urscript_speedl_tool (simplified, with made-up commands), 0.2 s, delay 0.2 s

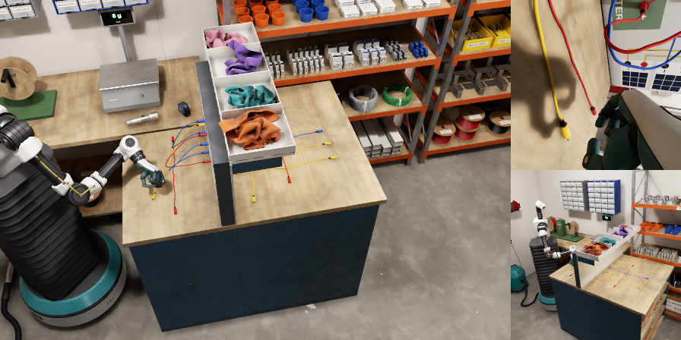R -503 1635 1405, -3 68 -74, 100 3 -1, 8, tips 18 31 106, 18 63 107, 7 43 74, -9 40 66, -21 39 60. Base. Camera 1691, -2 73 68, 100 3 0

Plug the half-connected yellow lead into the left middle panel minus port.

speedl(in_tool([0.004, 0.003, 0.005, 0.00, 0.01, 0.06]), a=5)
rq_move(235)
set_thumb([0.000, 0.000, 0.000])
set_index([0.000, 0.000, 0.000])
set_middle([0.000, 0.000, 0.000])
set_ring([0.000, 0.000, 0.000])
set_little([0.000, 0.000, 0.000])
set_base([0.000, 0.000, 0.00])
